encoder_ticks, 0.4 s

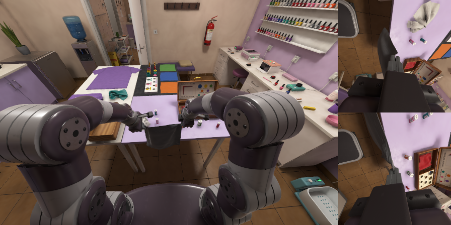R joints -11 7 6 121 0 26 -81, 442 -117 1069, 34 7 -94, 94 1 34, 2. L joints -5 3 10 122 21 23 76, 434 122 1067, 37 -17 -91, 93 1 37, 2. Torso joints 712. Base. Camera 23 -5 1591, 70 -4 -71, -6 -100 0
1928,2131,2111,3421,2049,2345,1129,2,1986,2081,2167,3439,2282,2309,2918,2,712,0,0,2048

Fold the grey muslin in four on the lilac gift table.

1927,2127,2107,3417,2049,2355,1130,0,1984,2078,2160,3438,2273,2318,2928,1,676,0,0,2048
